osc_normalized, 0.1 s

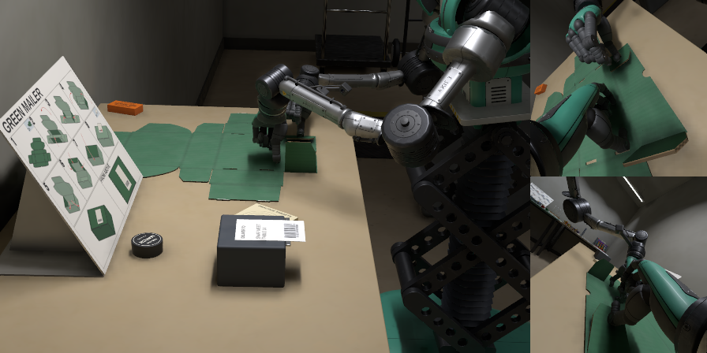R 413 -2 826, 13 70 -70, 12 69 71, 27, tips 16 18 107, 16 76 108, 6 43 75, -10 40 66, -21 39 59. L 462 81 784, 0 12 -99, -7 99 12, 33, tips 15 -13 109, 16 -79 109, 6 -44 74, -10 -40 66, -21 -39 60. Base. Camera 452 1759 1446, 2 -92 -39, -100 -3 2

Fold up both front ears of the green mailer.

[0.000, -0.005, 0.012, 0.000, 0.000, 0.000, 0.44, 0.000, 0.000, 0.000, 0.000, 0.000, 0.000, 0.000, 0.000, 0.000, 0.000, 0.000, 0.000, 0.000, 0.000, 0.000, 0.000, 0.000, 0.000, 0.000, 0.000, 0.000, 0.14, 0.000, 0.000, 0.000, 0.000, 0.000, 0.000, 0.000, 0.000, 0.000, 0.000, 0.000, 0.000, 0.000, 0.000, 0.000, 0.000, 0.000, 0.000]
